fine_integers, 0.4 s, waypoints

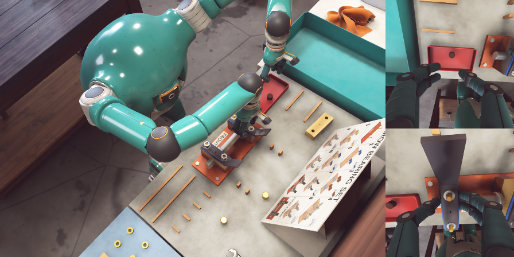R 455 50 84, -1 -1 -100, -4 -100 1, 34, tips 0 -26 146, 12 25 147, -12 26 146. L 420 238 142, -1 0 -100, -2 -100 0, 34, tips 0 26 145, 12 -25 146, -12 -25 147. Base. Camera 816 -483 1209, -39 32 -86, 76 64 -11
45511,5005,8369,31323,-581,-131,3448,0,-2607,14556,1152,2508,14675,-1151,2594,14617,41982,23781,14190,-31389,361,85,3384,0,2582,14506,1151,-2520,14620,-1151,-2505,14679,0,0,0

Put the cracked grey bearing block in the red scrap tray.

45511,5017,8671,31321,-580,-131,1536,0,-49,13545,1152,522,13966,-1151,673,14014,41966,23780,14177,-31389,361,85,3363,0,2571,14502,1152,-2512,14615,-1151,-2583,14648,-5,1,0
